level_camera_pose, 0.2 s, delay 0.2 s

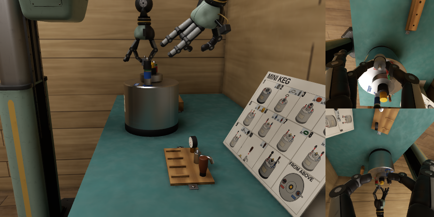R 99 46 785, -24 87 44, -88 0 -47, 33, tips 0 -26 129, 23 99 133, 0 24 130, -23 103 129. L -81 107 1192, 0 100 1, 100 0 8, 20, tips 0 20 144, 23 -81 144, 0 -18 146, -23 -88 141. Base. Camera 388, 0 28 96, 100 0 0
R525511446476587544412500453033t500500500i500500500m500500500r500500500 L480527548500600501600500508020t500500500i500500500m500500500r500500500 B500500500

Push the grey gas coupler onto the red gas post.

Ri500504496 L489513538499600501600501507005t500477489m500535481
